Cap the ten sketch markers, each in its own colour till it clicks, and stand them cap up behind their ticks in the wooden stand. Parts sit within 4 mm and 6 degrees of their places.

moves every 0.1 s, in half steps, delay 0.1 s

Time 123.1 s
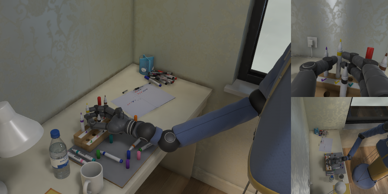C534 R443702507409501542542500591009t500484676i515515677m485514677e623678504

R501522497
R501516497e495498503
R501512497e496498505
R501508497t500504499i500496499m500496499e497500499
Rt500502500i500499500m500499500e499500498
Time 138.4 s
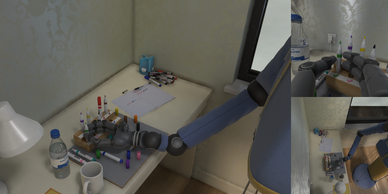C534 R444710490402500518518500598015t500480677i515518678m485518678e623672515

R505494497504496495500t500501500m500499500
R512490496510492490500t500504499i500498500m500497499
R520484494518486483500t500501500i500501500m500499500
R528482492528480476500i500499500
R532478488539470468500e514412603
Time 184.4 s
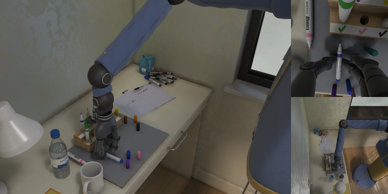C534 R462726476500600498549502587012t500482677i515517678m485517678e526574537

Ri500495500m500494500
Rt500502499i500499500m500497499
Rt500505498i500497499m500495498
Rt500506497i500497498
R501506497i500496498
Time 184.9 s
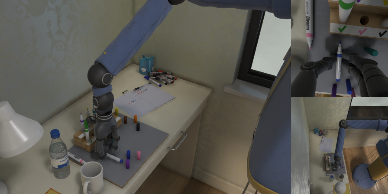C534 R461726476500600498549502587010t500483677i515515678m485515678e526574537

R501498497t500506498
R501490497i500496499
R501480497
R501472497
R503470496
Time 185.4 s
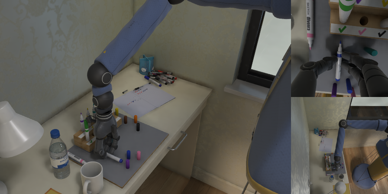C534 R461725476500600498549502587009t500483677i515515678m485515678e526573537

R504474498
hold
R499494498
hold
hold
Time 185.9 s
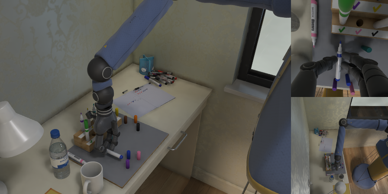C534 R462720476500600498549502587009t500484677i515515678m485515678e526570538

R504492498498516505500
R504484500495536512500e538510534
R506478503489556517500e565516554
R506474503483572523500e588526566
R510474506479580525500
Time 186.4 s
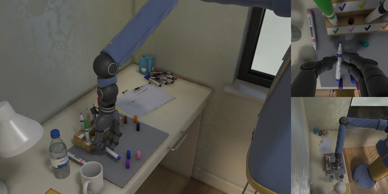C534 R462717477489599494574512566009t500484677i515515678m485515678e539573549

R509472509476582524500
R507472510473582521500
R508476511467580520500
R510478515465578519500e612544544
R512478518462576518500e611540538
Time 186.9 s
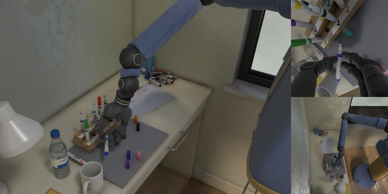C534 R463710480463592488593536491009t500484677i515515678m485515678e568584563

R512478518459574517500
R513482520455574517500
R512482523452572516500
R512482523451570515500e602540513
R510484524449568516500e595536508
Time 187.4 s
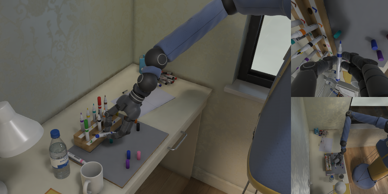C534 R466704486443581486560530426009t500484677i515515678m485515678e591593569

R511486526445566516500e595536504
R512488527442564515500e591536501
R512488527442562515500e582536497
R512490527440560516500e576534493
R511490528439560517500e570532490
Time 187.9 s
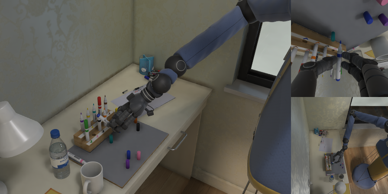C534 R468700494426567489502486401009t500484677i515515678m485515678e613602569

R509490529437558518500e561532488
R509492529435554519500e554532487
R509494529432552518500
R507494530431550519500
R505496527432548521500
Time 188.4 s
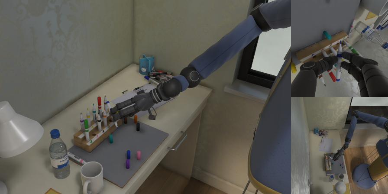C534 R471698505413549497460426446009t500484677i515515678m485515678e631612566

R503498528430546522500e530540480
R502498526428544523500e523540479
R500498525429542524500e519544476
R499500523427540525500e516548471
R497502524426538526500e513552468
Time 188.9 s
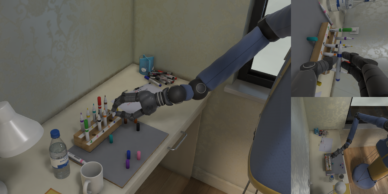C534 R471697512406534506467407515009t500484677i515515678m485515678e636620561

R495502521425536529500e509556466
R494504519426534531500e504562461
R492504518425532533500e500564457
R487506514426530535500e494568451
R483506511425528538500e491572446
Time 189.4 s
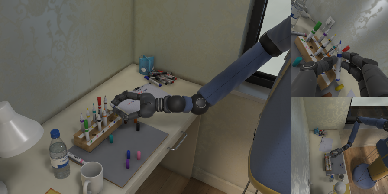C534 R469698521403515520509446584009t500484677i515515678m485515678e638638550

R483506507429524538500e488574443
R486506503446518531500e488560452
R491504500467512522500e490540464
R495500498483506511500
hold
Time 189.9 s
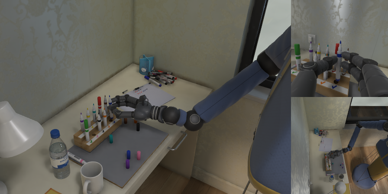C534 R466699523405502531531499595009t500484677i515515678m485515678e636650539

hold
hold
R500504496501500502500
R499510494
R500510496
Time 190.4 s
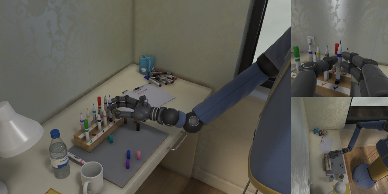C534 R465700523405502532532500595009t500484677i515515678m485515678e635652538

R501504497
R501504497
R501506497
R501508497
R501506497
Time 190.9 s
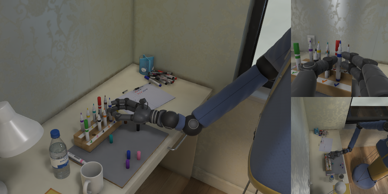C534 R465703523405501532532500595009t500484677i515515678m485515678e635653537

hold
hold
hold
R501510497
R501520497
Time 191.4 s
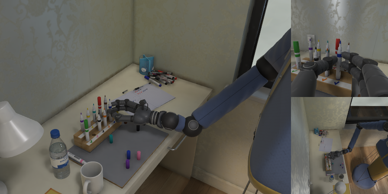C534 R465705523405501532532500595009t500484677i515515678m485515678e635654536

R501522497
R501518497
R501514497
R501508497t500504499i500497499
Rt500501500i500499500m500499500
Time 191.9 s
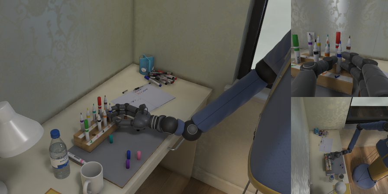C534 R465710523405501532532500595009t500484677i515515678m485515678e634656534

Rt500499500i500501500m500501500
Rt500498500i500502500m500502500
Rt500498500i500503500m500503500
Ri500502500
hold
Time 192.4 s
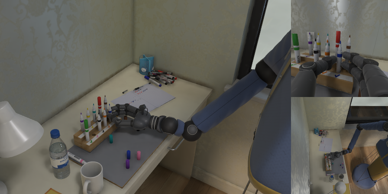C534 R465710522405501532532500595014t500481677i515518678m485518679e634656534

hold
Rt500500499m500500499
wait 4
R509498495503498496500t500501500i500498500m500499500e503486514
R519496492504494491500t500504499i500496499m500497499
R538492482512486480500t500501500i500499500m500499500
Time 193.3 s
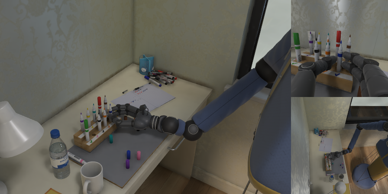C534 R467711522405503531531498595014t500481676i515517678m485518678e634655535

R556490468517476468500i500501500
R560486459525468462500
R556486447529464457500e536392576
R547486439531460456500e519396569
R536486436534458457500e506406558
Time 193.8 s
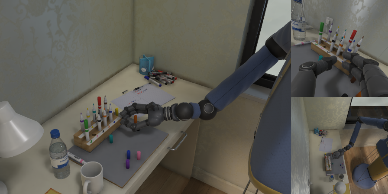C534 R481709509406533508497469595012t500482676i515517678m485517678e646630554

R526486434535458459500e490420549
R520486435535458459500
R511488440531458461500
R506490447529460464500
R500492453527464465500
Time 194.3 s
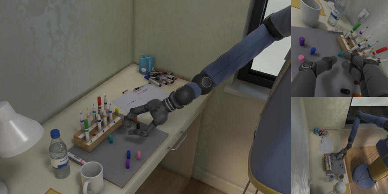C534 R486707493423564492451451572013t500482676i515517678m485517678e638616563

R498494458525466466500
R495496462524466469500
R495496464522468470500e396480510
R494496467522468468500
R491498471521468466500
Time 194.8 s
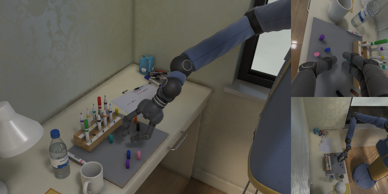C534 R486707483444582488424454545013t500482676i515517678m485517678e620613565

R490502473521466464500
R490504473524462460500
R490506476524460456500
R490506481523458454500e325468453
R492506486520462457500e335450450
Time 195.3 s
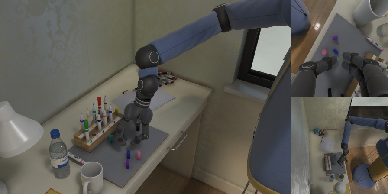C534 R485711476482598493402482502013t500482676i515517678m485517678e574607558

R493506490517470464500e356436455
R495502496511482474500e402446469
hold
hold
hold
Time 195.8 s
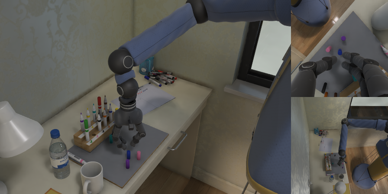C534 R484712476500600500401500486013t500482676i515517678m485517678e555597552

hold
hold
hold
R498500496
hold
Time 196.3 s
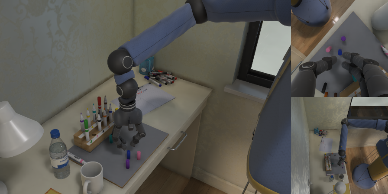C534 R484712476501600500401501486013t500482676i515517678m485517678e553597552

R500498496
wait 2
R501512497501500502500e499492503
R503524496e493480504
R504528498501500502500e487476500
R502526499e486478499
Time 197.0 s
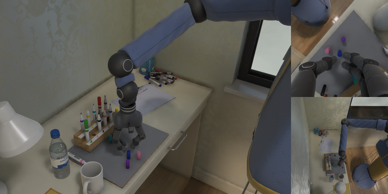C534 R484715475500600500401500486013t500482676i515517678m485517678e552595551

R502522499e493490499
R501512497
R501506497
hold
hold
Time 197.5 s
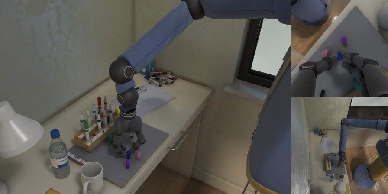C534 R484721475500600501401500486013t500482676i515517678m485517678e549593551

Rt500503500i500496500m500497500
R501498497t500504500i500495500m500496500
Rt500504500i500495500m500496500
Rt500499500i500500499m500496500
Ri500500499m500496500
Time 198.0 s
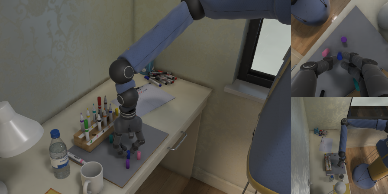C534 R484721475499600500401499486007t500484677i515515679m485513678e549593551

Rm500496500
Rm500495500
Rt500502500i500499500m500500499
Rt500505498i500497499m500499499
Ri500496499
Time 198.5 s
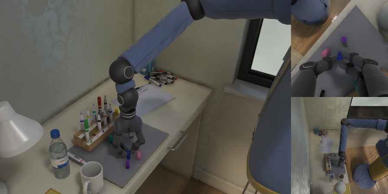C534 R484721475499600500401500486007t500483677i515516678m485508678e549593551

Rm500498500
R501494497i500495498
R501488497
R501478497
R501468497
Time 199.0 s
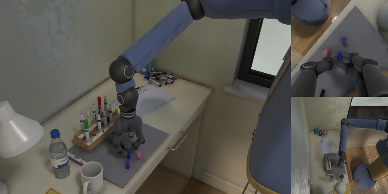C534 R484719475499600500401499486003t500485676i515515678m485507677e549592551

R501458497
R501456497
R501470497
R501488497
hold
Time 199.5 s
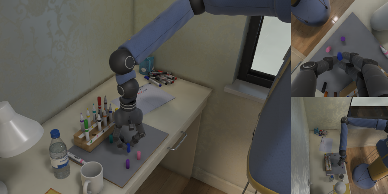C534 R484711475499600500401499486003t500485676i515515678m485507677e550588552

hold
hold
hold
R502496499
hold
R502498499
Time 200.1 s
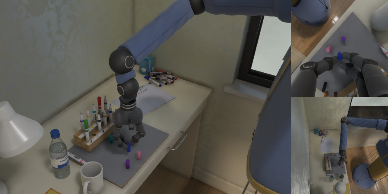C534 R484711476499600500401500486003t500485676i515515678m485507677e550588552

hold
hold
R500488504498486501500t500504499i500494498m500499499e506486508
R498476517497472499500t500508498i500491497m500496498
R490458541496464500500t500511496i500489496m500494497
R483444561496460500500i500488496
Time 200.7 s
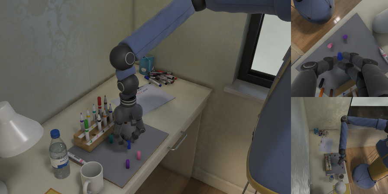C534 R484708479500600499404499472001t500486676i515515678m485505676e551585554

R479440575496460500500t500510496i500486495m500496499
R474442579496464502500
R474446582496468502500e534450525
R469448582496468502500i500485494m500498499
R462450582496468502500
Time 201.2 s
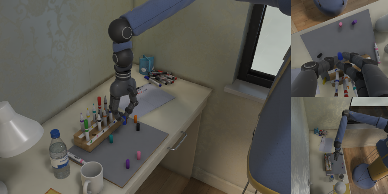C534 R476691503499600494421496438000t500487675i515515678m485501675e562569563

R456458580498468501500
R448468577498466501500
R445476570497466504500e486476494
R454486550497474504500
R468494526499482503500
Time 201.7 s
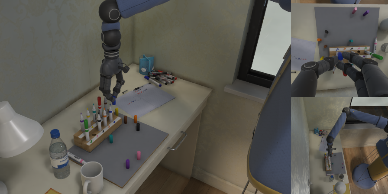C534 R463684522499600491442492419000t500487676i515515678m485501675e561562563

R484498508
R496496500
hold
hold
R499504498501500502500
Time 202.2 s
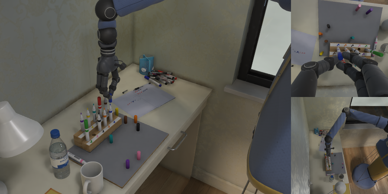C534 R460684525499600491447491416000t500487676i515515678m485501675e559561562

R499510498
R501512497
R501512497
R501516497
R503520496
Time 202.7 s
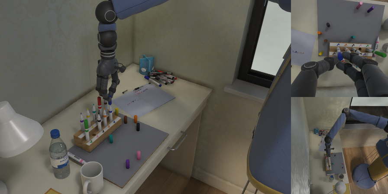C534 R460688525498600491447491416000t500487676i515515678m485501675e559563562

R503522496
R501522497
R501518497
R501514497
R501512497
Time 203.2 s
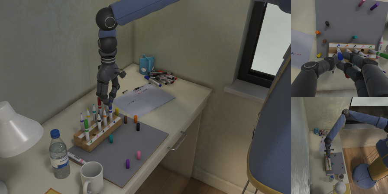C534 R460694525498600491447491416000t500487675i515515678m485501675e558567561

R501512497
hold
hold
R504500498t500508497
R504488498e501492502
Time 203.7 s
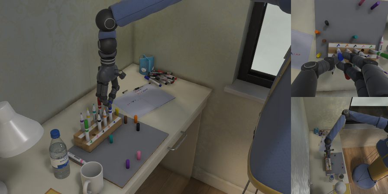C534 R459695525498600491447491416000t500488675i515515678m485501675e558568561

R504478498e499486503
R503472496
R501476497
hold
hold
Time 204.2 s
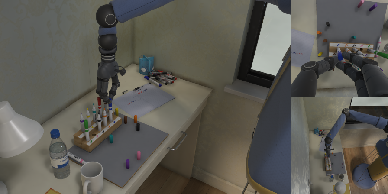C534 R460690525498600491447491416000t500487676i515515678m485501675e559565562

hold
R501508497
R501516497i500484494
R503516496
R501508497t500507497i500488495
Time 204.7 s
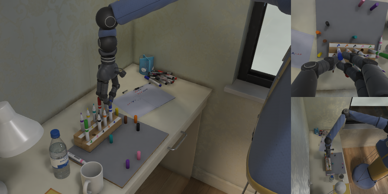C534 R460694525498600491447491416000t500487676i515515678m485501675e558567561

R501500497t500502499i500496498m500500499
Rt500499500i500501500m500501500
Rt500498500i500502500m500503500
Rt500497500i500503500m500504501
Rt500496500i500504500m500505501
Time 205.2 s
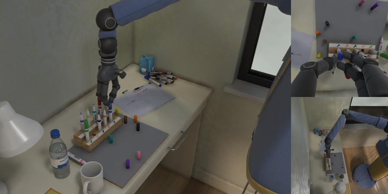C534 R460694525498600491447491416003t500485676i515517678m485503674e558567561

Rt500494500i500505500m500512502
Rt500496500i500502499m500513502
Ri500499500m500511502
hold
Rt500500501m500503501
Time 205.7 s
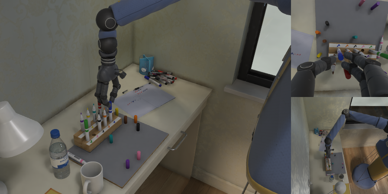C534 R460694525498600491447491416017t500479676i515520678m485518677e558567561

hold
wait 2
R504490495501496502500t500501499i500499499
R509478491501492502500t500501500i500499500
R516458480503482505500
R522442465506470506500
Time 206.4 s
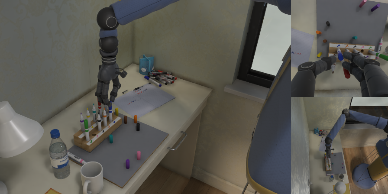C534 R461692524498600491449491414016t500480676i515519678m485519678e559566562

R523438445509458509500e507456505
R512442425510450510500
R498464411512448510500
R485490404514448509500
R470510405513450507500e433498463
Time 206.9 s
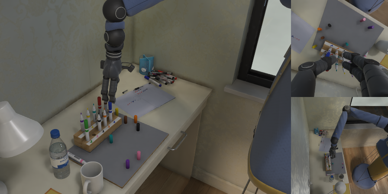C534 R463678505490599499493498400016t500480677i515519678m485519678e556556561

R463524409513452507500
R457534414514454506500
R454542418514454506500
R451554424514456506500e423526441
R447562435514456506500e429530438
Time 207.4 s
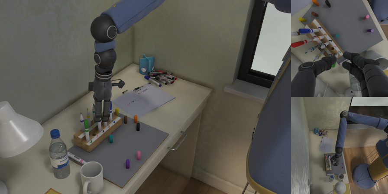C534 R453686484484599505533510406016t500480677i515519678m485519678e538558549

R443566444516456505500e432534437
R441570454516456505500e439540437
R440578469518456504500e445540439
R442574485518456504500e454538443
R456558499515464503500e469528460
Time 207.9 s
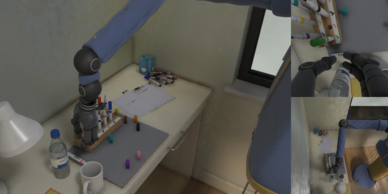C534 R437706471477597512568525431016t500480677i515519678m485519678e519567530

R472540506511476503500
R485516506506488503500
R496502502
hold
hold
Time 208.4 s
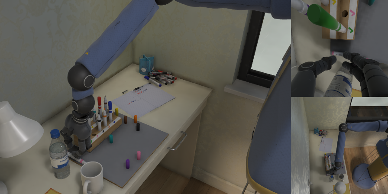C534 R429716471473595516580531448016t500480677i515519678m485519678e513570524

R499514498
R497530499500498500500
R499534498
R501530497
R501522497
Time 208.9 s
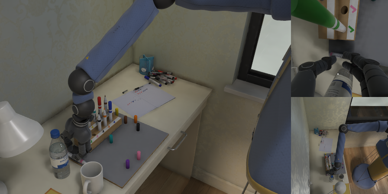C534 R429722471473595515580531449016t500480677i515519678m485519678e513576522

R502512499
R504506498
Rm500500501
R506504499
R512502498
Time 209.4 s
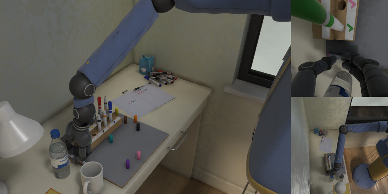C534 R429724471473595515580531449014t500480677i515517678m485517677e513577522

R522502499i500503501m500503501
R530502500e508498511
R531502499i500504501
R529502498m500505501
R524502498i500505502m500505502
